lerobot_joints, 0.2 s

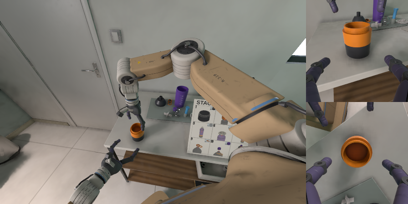R joints 108 10 -115 77 -72 21 143, 453 -164 131, 0 0 -100, 97 24 0, 96, tips 0 -57 146, 0 56 146. L joints 14 12 -51 93 -11 -13 108, 400 -80 48, 53 -81 -24, -84 -54 0, 104, tips 0 61 146, 0 -60 147. Torso joints 516. Base. Head -33 39. Camera 93 -46 577, 65 -42 -63, -54 -84 0
{"right_j1.pos": 107.7, "right_j2.pos": 10.4, "right_j3.pos": -115.4, "right_j4.pos": 77.0, "right_j5.pos": -71.6, "right_j6.pos": 21.1, "right_j7.pos": 142.6, "right_grip.pos": 76, "right_thumb_x.pos": 0.0, "right_thumb_y.pos": -56.5, "right_thumb_z.pos": 145.7, "right_index_x.pos": 0.0, "right_index_y.pos": 56.4, "right_index_z.pos": 146.2, "left_j1.pos": 13.6, "left_j2.pos": 12.2, "left_j3.pos": -50.7, "left_j4.pos": 92.8, "left_j5.pos": -11.5, "left_j6.pos": -12.6, "left_j7.pos": 107.7, "left_grip.pos": 82, "left_thumb_x.pos": 0.0, "left_thumb_y.pos": 60.7, "left_thumb_z.pos": 145.7, "left_index_x.pos": 0.0, "left_index_y.pos": -59.8, "left_index_z.pos": 146.6, "t1.pos": 516.0, "forward.pos": 0.0, "left.pos": 0.0, "turn_left.pos": 0.0, "pan.pos": -32.5, "tilt.pos": 38.9}

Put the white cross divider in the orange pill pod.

{"right_j1.pos": 107.7, "right_j2.pos": 10.4, "right_j3.pos": -115.4, "right_j4.pos": 77.0, "right_j5.pos": -71.6, "right_j6.pos": 21.0, "right_j7.pos": 142.6, "right_grip.pos": 74, "right_thumb_x.pos": 0.0, "right_thumb_y.pos": -52.1, "right_thumb_z.pos": 145.7, "right_index_x.pos": 0.0, "right_index_y.pos": 52.6, "right_index_z.pos": 146.2, "left_j1.pos": 13.6, "left_j2.pos": 12.2, "left_j3.pos": -50.7, "left_j4.pos": 92.8, "left_j5.pos": -11.5, "left_j6.pos": -12.5, "left_j7.pos": 107.7, "left_grip.pos": 83, "left_thumb_x.pos": 0.0, "left_thumb_y.pos": 60.8, "left_thumb_z.pos": 145.7, "left_index_x.pos": 0.0, "left_index_y.pos": -60.2, "left_index_z.pos": 146.5, "t1.pos": 516.0, "forward.pos": 0.0, "left.pos": 0.0, "turn_left.pos": 0.0, "pan.pos": -32.5, "tilt.pos": 38.9}
